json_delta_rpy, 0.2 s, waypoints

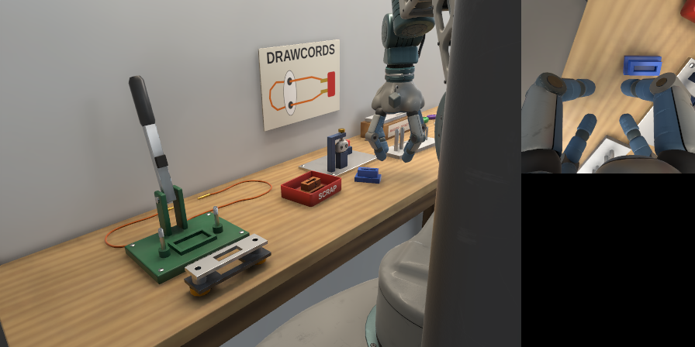R 487 -386 911, 0 0 -100, 99 -12 0, 55, tips 0 -37 157, 37 0 157, 0 37 157, -37 0 157. Camera -115 283 1197, 83 -44 -35, -49 -87 -7

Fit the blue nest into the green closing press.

{"arm": {"position": {"x": 2.5, "y": 4.5, "z": 10.0}, "rotation": {"roll": -0.2, "pitch": 0.0, "yaw": 0.4}, "index": {"index_x": -0.1, "index_y": 0.0, "index_z": 0.1}, "middle": {"middle_x": 0.0, "middle_y": -0.1, "middle_z": 0.1}, "ring": {"ring_x": -0.3, "ring_y": 0.0, "ring_z": 0.1}}}
